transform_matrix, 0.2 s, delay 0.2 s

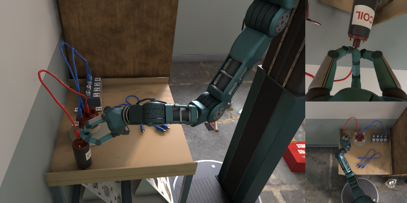R 690 64 140, 93 1 -36, 10 96 28, 5, tips 0 -15 154, 0 0 141, 14 -8 126. Base. Camera 659 633 705, -26 -74 -62, -96 28 5
matrix: -0.344 0.098 0.934 0.690 0.295 0.956 0.008 0.064 -0.891 0.278 -0.358 0.140; gripper: 0.005; thumb: 0.000 -0.015 0.154; index: 0.000 0.000 0.141; middle: 0.014 -0.008 0.126
base: 0.000 0.000 0.000

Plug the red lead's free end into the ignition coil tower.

matrix: -0.350 0.095 0.932 0.690 0.296 0.955 0.014 0.068 -0.889 0.280 -0.363 0.137; gripper: 0.004; thumb: 0.000 -0.004 0.148; index: -0.013 -0.007 0.129; middle: 0.011 -0.007 0.130
